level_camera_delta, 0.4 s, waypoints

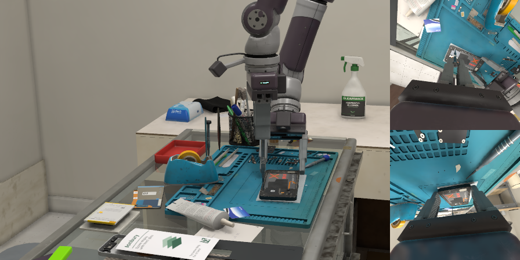R 177 462 1357, -12 80 -59, 98 0 -19, 74. L 121 345 1238, 0 100 0, -2 0 100, 14. Base. Camera 486, -1 26 96, 100 3 0

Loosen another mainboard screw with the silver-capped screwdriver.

R500500500500500500494 L500502500500505500486 B500500500
